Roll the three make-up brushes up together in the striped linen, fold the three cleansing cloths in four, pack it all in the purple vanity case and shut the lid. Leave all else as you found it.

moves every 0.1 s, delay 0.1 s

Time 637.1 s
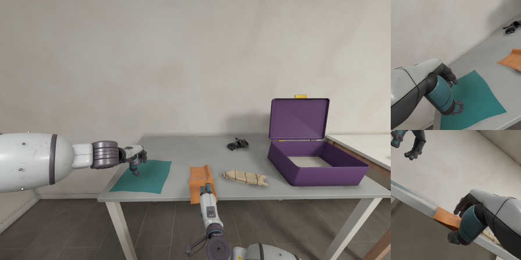C524 R515646374496557582497418557056t521520653i530596654m506597654e626625271 L436612391501597526497526403057t521480653i530404655m506403654e353533274 E500524

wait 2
R500499501
R500497502
R500494502
R500492501
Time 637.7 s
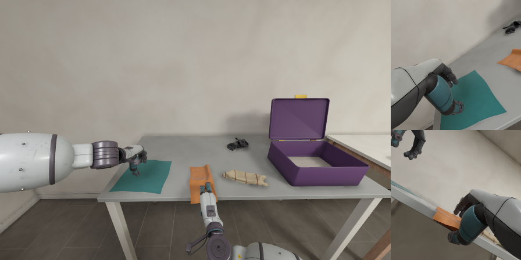C524 R515645375496557582497418557056t521520653i530596654m506597654e625624271 L436612391501597526497526403057t521480653i530404655m506403654e353533274 E500524

R500490500
R500489500
R500488500
R500488500e503495504
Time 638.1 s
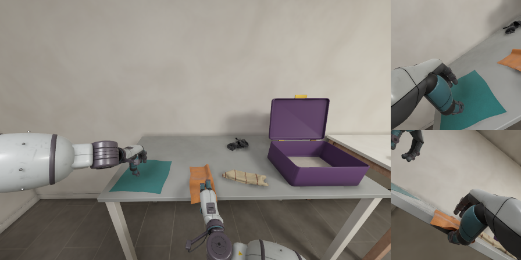C524 R515641375496557582497418557056t521520653i530596654m506597654e626624272 L436612391501597526497526403057t521480653i530404655m506403654e353533274 E500524

R500489500e503495504
R500491500e502496503
hold
hold
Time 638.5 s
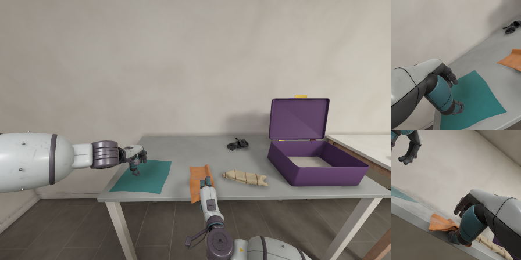C524 R515637375496557582497418557056t521520653i530596654m506597654e627622273 L436612391501597526497526403057t521480653i530404655m506403654e353533274 E500524

hold
R500500500
R500499500t500504500i500497500m500497500
R500498500t501503500i500498500m500499500
Rt501510499i500494500m500497500
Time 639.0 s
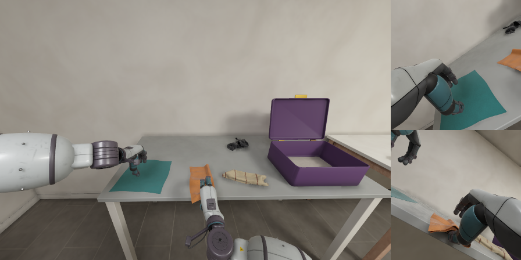C524 R515636375496557582497418557053t521521653i530594655m506595654e627622273 L436612391501597526497526403057t521480653i530404655m506403654e353533274 E500524

Rt500502500i500498500m500498500
Rt500503500i500496500m500495500
Rt500501500i500497500m500495500
Ri500499500m500499500
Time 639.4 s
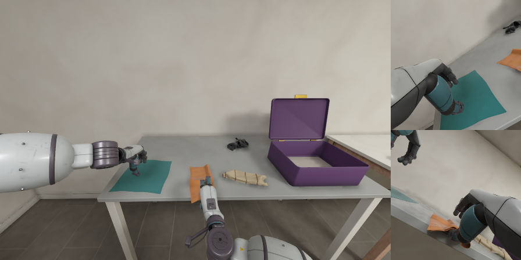C524 R515636375496557582497418557044t522526653i530590654m506591654e627622273 L436612391501597526497526403057t521480653i530404655m506403654e353533274 E500524

Rt501511498i500493499m500497499
Rt499500500i500499500m500499500
Rt500502500i500497500m500498500
R500500499t500507499i500495499m500496500
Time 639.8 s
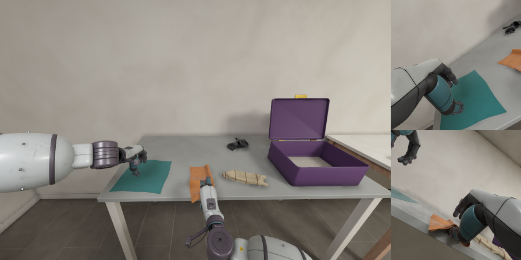C524 R515636375496557582497418557036t522531652i530586654m506589654e627622273 L436612391501597526497526403057t521480653i530404655m506403654e353533274 E500524

R500501499t500501500i500498500m500498500
R500501499t500502501i500497501m500496501
R500502499t499500501i500498501m500496500
R500502498i500496500m500495500
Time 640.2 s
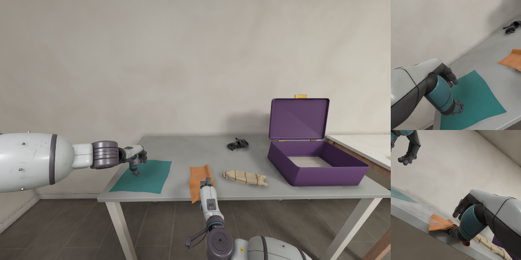C524 R515636375496557582497418557030t522533653i530583655m506585655e627622273 L436612391501597526497526403057t521480653i530404655m506403654e353533274 E500524

R500502498t500504500i500494500m500495500
R500502499t500507500i500495500m500493500
Rt500504500i500495500m500495500
R500501500t500504500i500495500m500495500
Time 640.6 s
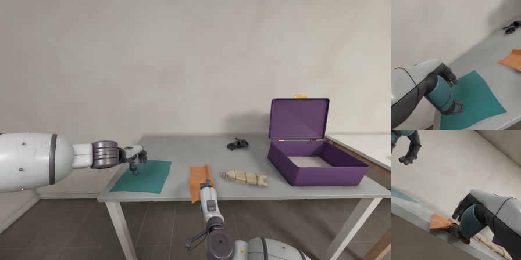C524 R515637374496557582497418557018t521539653i529576655m506578655e627622272 L436612391501597526497526403057t521480653i530404655m506403654e353533274 E500524

Rt500504500i500495500m500495500
Ri500494500m500495500
Rt500504500i500494500m500495500
Rt500504500i500494500m500495500
